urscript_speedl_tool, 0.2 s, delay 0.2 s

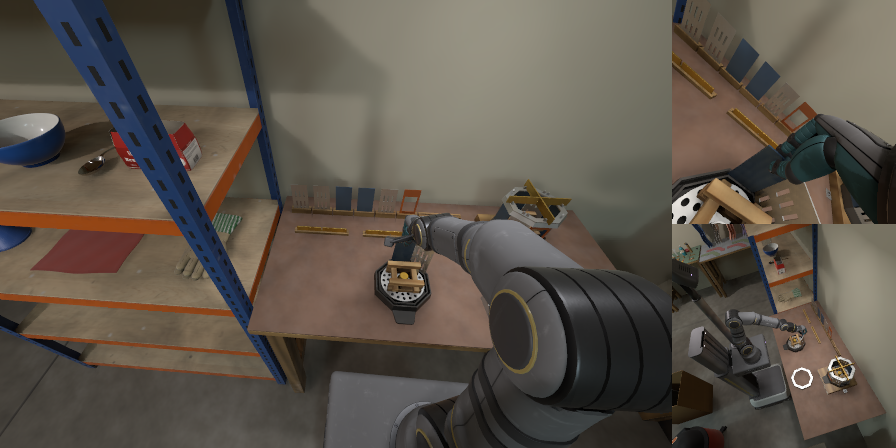R 184 551 450, -2 100 9, 14 -9 99, 0, tips 13 32 104, 18 42 106, 3 44 105. Base. Camera 667, 0 73 68, 100 0 0

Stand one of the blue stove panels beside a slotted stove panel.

speedl(in_tool([0.004, 0.003, -0.023, 0.00, 0.00, 0.00]), a=5)
rq_move(246)
set_thumb([-0.001, -0.009, 0.001])
set_index([0.001, 0.015, 0.000])
set_middle([0.000, 0.014, 0.001])
set_base([0.000, 0.000, 0.00])
